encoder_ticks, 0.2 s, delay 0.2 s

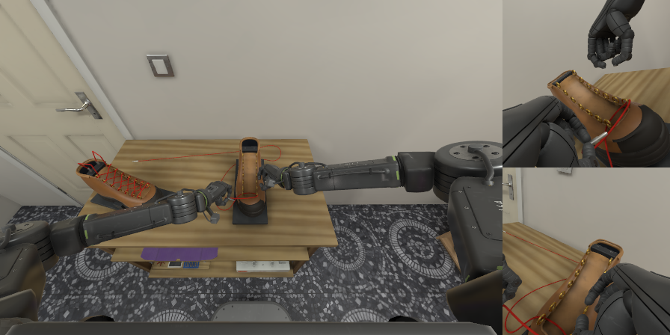R joints 83 38 -116 108 19 -33 113, 507 -29 177, -2 47 -88, 98 17 7, 6, tips 14 26 90, 15 53 92, 6 36 62, -8 34 56, -18 33 50. L joints 44 50 -81 114 7 -37 73, 471 82 135, 16 -29 -94, -89 37 -27, 0, tips 14 -31 90, 16 -45 92, 6 -37 54, -8 -35 48, -18 -35 44. Torso joints 848. Base. Head 0 50. Camera 131 0 714, 64 0 -77, 0 -100 0
2988,2481,724,3277,2269,1678,3333,6,14,26,90,15,53,92,6,36,62,-8,34,56,-18,33,50,2548,2619,1121,3350,2126,1623,2876,0,14,-31,90,16,-45,92,6,-37,54,-8,-35,48,-18,-35,44,848,0,0,2048,2049,2618

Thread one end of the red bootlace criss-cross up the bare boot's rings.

2890,2419,778,3294,2103,1457,3388,6,14,26,91,14,54,92,6,36,61,-8,34,56,-17,33,50,2577,2579,1136,3296,2297,1531,2929,0,15,-35,89,17,-42,90,5,-37,55,-8,-34,49,-18,-34,44,848,0,0,2048,2048,2617
